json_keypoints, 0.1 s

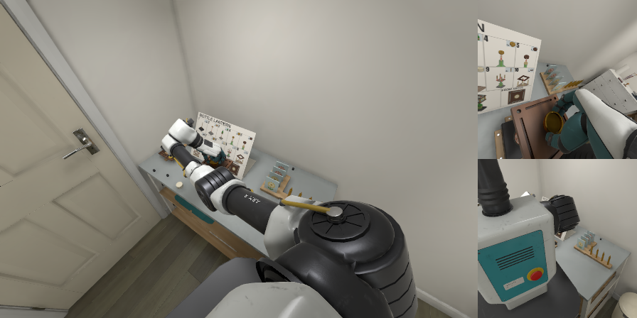R 547 -333 973, 0 0 -100, -57 -82 0, 38, tips 15 18 124, 24 72 125, 6 71 125, -10 42 56, -22 42 51. Base. Head -41 46. Camera 53 -56 1559, 52 -46 -72, -66 -75 0
{"arm": {"points": [547.1, -333.0, 1093.5, 563.2, -309.3, 973.4, 530.0, -356.7, 973.6], "thumb": [15.3, 18.3, 124.3], "index": [24.5, 71.5, 125.2], "middle": [6.2, 70.7, 125.0], "ring": [-10.1, 42.3, 56.1], "little": [-21.9, 42.0, 50.8]}, "base": [0.0, 0.0, 0.000], "head": [-0.718, 0.802]}

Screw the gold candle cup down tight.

{"arm": {"points": [547.3, -333.4, 1093.6, 562.7, -310.6, 973.6, 531.2, -355.8, 973.6], "thumb": [15.4, 17.2, 124.3], "index": [24.5, 72.7, 125.3], "middle": [6.3, 71.8, 125.0], "ring": [-10.0, 41.5, 56.1], "little": [-21.2, 41.2, 51.4]}, "base": [0.1, 0.2, 0.000]}
